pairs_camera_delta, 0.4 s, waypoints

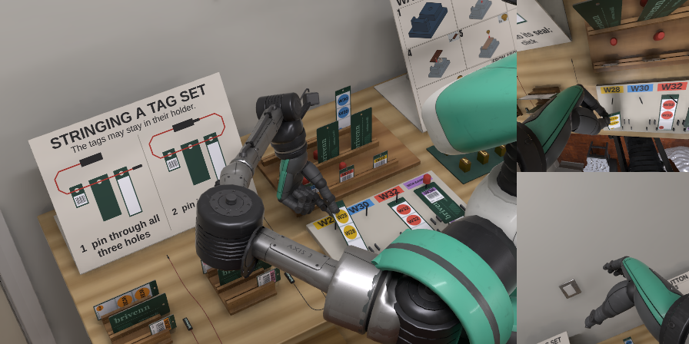R 230 -365 1338, -89 14 43, 8 -88 47, 96, tips 15 -12 123, 21 106 124, 4 106 125, -13 107 122, -28 104 102. L 132 69 1462, 71 70 0, 48 -49 -73, 0, tips 15 -40 124, 17 -51 125, 6 -45 65, -10 -42 57, -22 -41 52. Camera 1995, -7 -72 -69

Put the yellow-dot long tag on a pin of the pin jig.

R: position x=+0 y=+0 z=+0 | L: position x=+1 y=+18 z=+17 rotation rx=+0.0 ry=+0.0 rz=+0.0 thumb thumb_x=+2 thumb_y=-9 thumb_z=-3 index index_x=+1 index_y=+6 index_z=-2 middle middle_x=+0 middle_y=+0 middle_z=+0 ring ring_x=+0 ring_y=+0 ring_z=+1 little little_x=+1 little_y=+1 little_z=+1
